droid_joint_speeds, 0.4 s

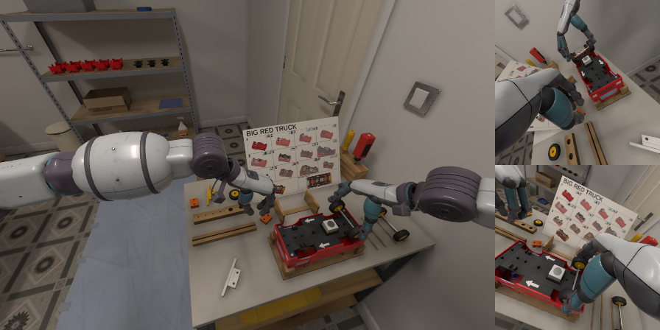R joints 116 83 -113 130 59 -39 46, 557 -296 154, -3 17 -98, 96 29 2, 114, tips 21 -10 153, 34 126 155, 8 122 155. L joints 95 44 -86 120 73 -52 4, 569 -17 157, 0 0 -100, -30 95 0, 13, tips 21 -41 153, 34 -75 154, 9 -75 154. Torso joints 490. Base. Camera 194 2 663, 76 2 -66, 2 -100 0

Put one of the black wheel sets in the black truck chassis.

[-0.03, -0.04, 0.00, 0.02, -0.11, -0.03, 0.12, 0.17, 0.000, 0.000, 0.000, 0.000, 0.000, 0.000, 0.000, 0.000, 0.000, 0.00, 0.00, 0.00, 0.00, 0.00, 0.00, 0.00, 0.89, 0.000, 0.000, 0.000, 0.000, 0.000, 0.000, 0.000, 0.000, 0.000, 0.000, 0.000, 0.000, 0.000]
